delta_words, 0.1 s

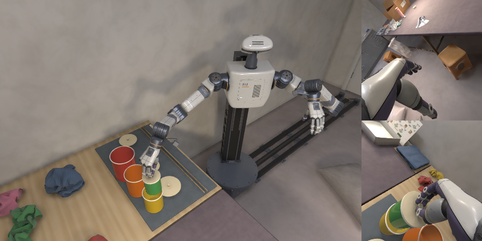R -164 978 816, -4 99 -10, -53 -11 -84, 6, tips 15 38 123, 24 57 125, 5 60 125, -10 43 56, -22 41 51. L 698 912 1089, 0 100 0, -4 0 100, 96, tips 15 12 123, 21 -106 124, 4 -106 125, -13 -107 122, -28 -104 102. Base. Camera 1253, -1 62 78, 100 2 0

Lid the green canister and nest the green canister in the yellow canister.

R left 2 down 13 near 2 tipaway 0 close 6t502517493i498492497m500489495r500500500l501499501 L away 1 B500500500
